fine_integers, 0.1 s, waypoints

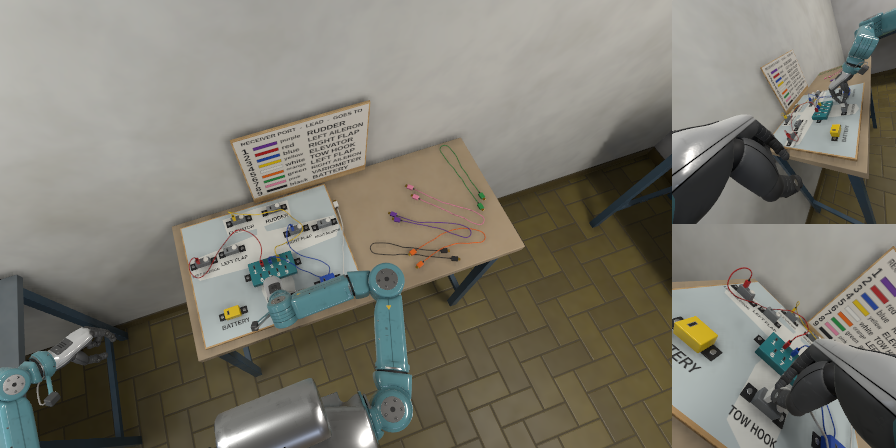R 505 -48 72, 1 1 -100, 100 0 1, 0, tips 15 40 123, 16 55 125, 7 44 70. L 467 391 242, -4 -31 -95, -76 63 -17, 16, tips 15 -25 124, 15 -68 125, 7 -44 74. Base. Camera 93 -127 1356, 41 -13 -90, -33 -94 -2
50530,-4843,7244,22165,22203,211,0,1530,3980,12285,1630,5477,12451,656,4351,6962,46710,39085,24155,12183,-26844,4000,1555,1514,-2540,12395,1522,-6812,12513,655,-4378,7435,0,0,0

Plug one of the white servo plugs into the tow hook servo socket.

50305,-4976,6548,22207,22250,56,31,1635,4777,12044,1830,4521,12100,655,4341,6826,46719,39061,24171,12111,-26886,4041,1490,1515,-2586,12398,1516,-6763,12519,650,-4347,7397,-7,-58,-2
